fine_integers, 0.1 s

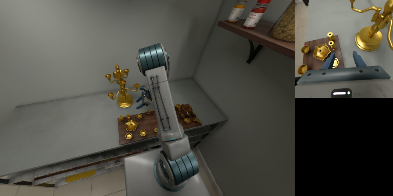R 522 79 125, 11 68 -73, 99 -15 0, 58. Base. Camera 0 132 783, 65 -16 -75, -24 -97 0
52186,7879,12498,-19344,-16546,-7651,5794,0,0,0

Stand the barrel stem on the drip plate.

50519,13044,12887,-18919,-16911,-7481,5794,0,0,-3
